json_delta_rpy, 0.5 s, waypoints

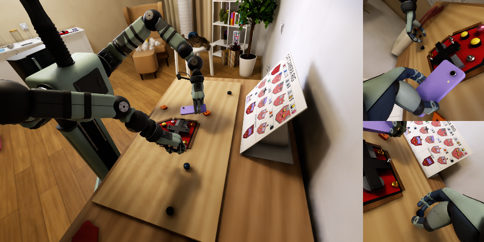R 530 -109 78, 0 0 -100, 94 34 0, 21, tips 12 22 105, 20 56 105, 5 57 106, -8 34 55. L 545 154 89, 0 1 -100, -36 93 1, 53, tips 12 -9 105, 20 -74 105, 5 -74 105, -9 -37 47. Base. Camera 743 -467 590, -32 68 -66, 94 32 -11

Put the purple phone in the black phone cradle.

{"right": {"position": {"x": -0.2, "y": -0.1, "z": 0.1}, "thumb": {"thumb_x": 0.1, "thumb_y": -0.2, "thumb_z": 0.0}, "index": {"index_x": 0.0, "index_y": 0.1, "index_z": 0.0}, "middle": {"middle_x": 0.0, "middle_y": -0.1, "middle_z": 0.0}, "ring": {"ring_x": 0.0, "ring_y": 0.0, "ring_z": 0.1}}, "left": {"position": {"x": -17.7, "y": -41.0, "z": 5.3}, "rotation": {"roll": -0.3, "pitch": 0.3, "yaw": -34.1}, "grip": 0.47, "thumb": {"thumb_x": 3.2, "thumb_y": -39.0, "thumb_z": -11.9}, "index": {"index_x": -1.9, "index_y": 22.8, "index_z": -3.0}, "middle": {"middle_x": -0.6, "middle_y": 20.4, "middle_z": -4.4}, "ring": {"ring_x": 0.0, "ring_y": 0.4, "ring_z": 0.4}}}
